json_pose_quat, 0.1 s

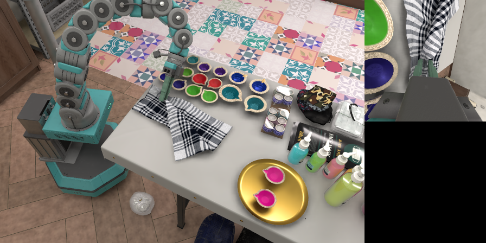R 473 -44 23, -22 -68 -69, -31 -63 72, 14. Camera 642 -753 856, -8 59 -80, 99 14 0
{"arm": {"position": [0.473, -0.044, 0.023], "rotation": [0.388, 0.900, -0.191, -0.041], "gripper": 0.014}}

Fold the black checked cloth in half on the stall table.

{"arm": {"position": [0.475, -0.040, 0.030]}}
